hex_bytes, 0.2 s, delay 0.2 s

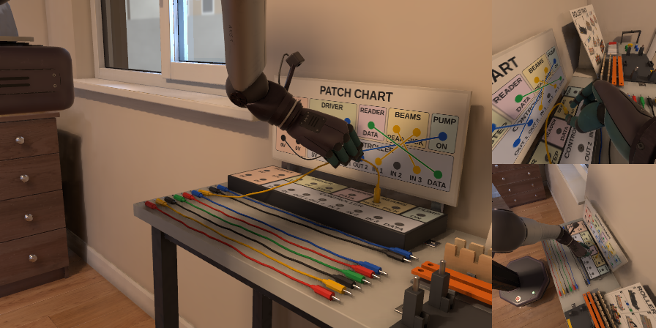R 199 202 862, 54 70 47, 68 -3 -73, 6, tips 15 32 124, 16 62 125, 6 43 72, -10 40 64, -22 39 57. Base. Camera 332, 0 25 97, 100 -1 0

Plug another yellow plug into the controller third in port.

8066E27C09228446AFF018008008008008008008027FE81580080080080A7FF80F800800800
